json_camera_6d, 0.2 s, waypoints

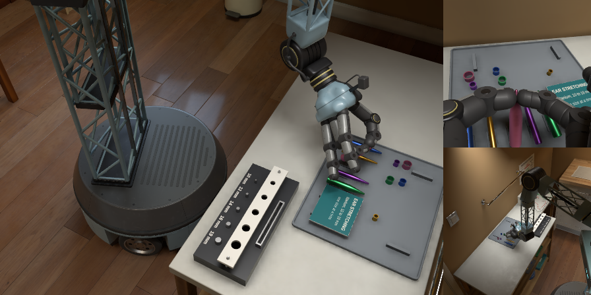R 339 4 1054, 54 84 -4, -73 44 -52, 0, tips 0 -13 158, 30 95 176, 0 9 160, -30 104 173. Base. Camera 881, 0 -66 -75
{"arm": {"position": [0.339, 0.004, 1.054], "rotation": [0.419, -0.307, -0.855, -0.731, 0.445, -0.518], "gripper": 0.000, "thumb": [0.000, -0.013, 0.158], "index": [0.030, 0.095, 0.176], "middle": [0.000, 0.009, 0.160], "ring": [-0.030, 0.104, 0.173]}, "base": [0.000, 0.000, 0.000]}

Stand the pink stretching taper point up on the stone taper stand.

{"arm": {"position": [0.334, -0.002, 1.039], "rotation": [0.429, -0.307, -0.850, -0.729, 0.438, -0.526], "gripper": 0.000, "thumb": [0.000, -0.005, 0.153], "index": [0.030, 0.095, 0.176], "middle": [0.000, -0.005, 0.151], "ring": [-0.030, 0.108, 0.170]}, "base": [0.000, 0.000, 0.000]}
